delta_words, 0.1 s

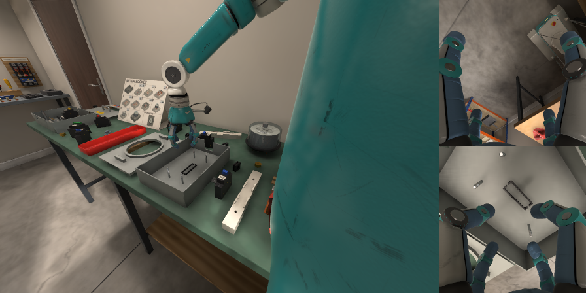R -126 243 462, -1 100 0, -49 0 -87, 59, tips 0 -36 123, 36 0 123, 0 36 123, -36 0 123. L -470 -79 -71, 0 100 0, 50 0 87, 126, tips 0 73 123, 73 0 123, 0 -73 123, -73 0 123. Base. Head -60 30. Camera 369, 0 50 87, 100 0 0

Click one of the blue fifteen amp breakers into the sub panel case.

R right 44 down 1 near 35 tipaway 0 close 1t500501500i501500500m500500500r500500500 L right 0 tipaway 0 E500500
